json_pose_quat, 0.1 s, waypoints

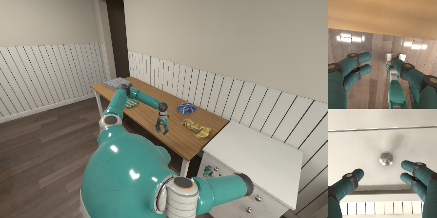R 551 -204 745, 91 -1 -41, 1 100 -1, 61, tips 0 -40 145, 12 39 147, -12 38 147. L 423 244 925, 0 -1 -100, 6 -100 1, 36, tips 0 27 145, 12 -26 146, -12 -26 147. Base. Camera -192 -343 1666, 62 58 -52, 71 -71 5
{"right": {"position": [0.551, -0.204, 0.745], "rotation": [0.545, -0.002, 0.838, -0.007], "gripper": 0.061, "thumb": [0.000, -0.040, 0.145], "index": [0.012, 0.039, 0.147], "middle": [-0.012, 0.038, 0.147]}, "left": {"position": [0.423, 0.244, 0.925], "rotation": [0.005, 1.000, 0.028, 0.002], "gripper": 0.036, "thumb": [0.000, 0.027, 0.145], "index": [0.012, -0.026, 0.146], "middle": [-0.012, -0.026, 0.147]}, "base": [0.000, 0.000, 0.000]}

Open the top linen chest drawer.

{"right": {"position": [0.572, -0.204, 0.735], "gripper": 0.062, "thumb": [0.000, -0.039, 0.145], "index": [0.012, 0.037, 0.147]}, "left": {"position": [0.423, 0.243, 0.925], "rotation": [0.006, 1.000, 0.029, 0.002], "thumb": [0.000, 0.026, 0.145], "index": [0.012, -0.026, 0.147]}}
